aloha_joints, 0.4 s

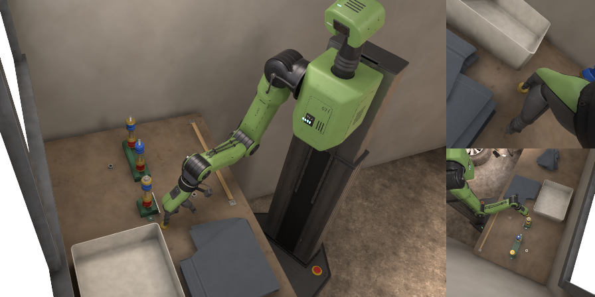R joints 4 9 111 -91 27, 456 -217 828, -18 12 -98, 89 -41 -22, 62, tips 15 -6 124, 15 98 126, 6 44 74, -10 40 66. Torso joints 741. Base. Camera 1106 352 2109, -57 -38 -73, -65 75 11
[0.065, 0.158, 1.929, -1.594, 0.473, 0.64, 0.015, -0.006, 0.124, 0.015, 0.098, 0.126, 0.006, 0.044, 0.074, -0.010, 0.040, 0.066, 0.741, 0.000, 0.000, 0.000]

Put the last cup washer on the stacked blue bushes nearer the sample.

[-0.141, 0.121, 2.153, -1.609, 0.379, 0.64, 0.015, -0.006, 0.124, 0.015, 0.099, 0.126, 0.006, 0.044, 0.074, -0.010, 0.040, 0.066, 0.741, 0.000, 0.000, 0.000]
